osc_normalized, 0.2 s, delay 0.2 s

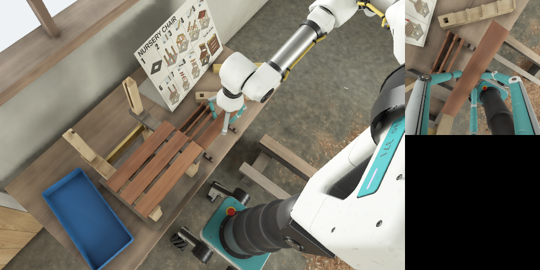R 316 -211 125, -3 0 -100, -100 1 3, 47, tips 0 -35 199, 22 17 198, -21 17 198. Base. Camera 176 205 966, 18 -36 -92, -79 -60 8

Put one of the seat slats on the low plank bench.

[-0.027, 0.016, -0.205, -0.001, -0.009, -0.006, 0.63, 0.000, 0.000, 0.000, 0.000, 0.000, 0.000, 0.000, 0.000, 0.000, 0.000, 0.000, 0.000]
